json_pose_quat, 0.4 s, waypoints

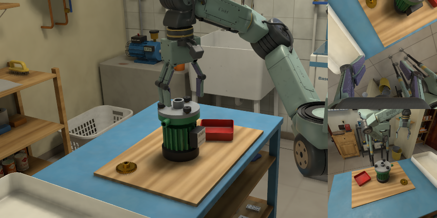R 562 59 329, 0 0 -100, -60 -80 0, 88. Base. Camera 170 943 676, 42 -83 -37, -90 -43 -6
{"arm": {"position": [0.562, 0.059, 0.329], "rotation": [0.001, 0.949, -0.314, 0.000], "gripper": 0.088}, "base": [0.000, 0.000, 0.000]}

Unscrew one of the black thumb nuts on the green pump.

{"arm": {"position": [0.580, 0.014, 0.313], "rotation": [0.000, 0.717, -0.697, -0.001], "gripper": 0.044}}
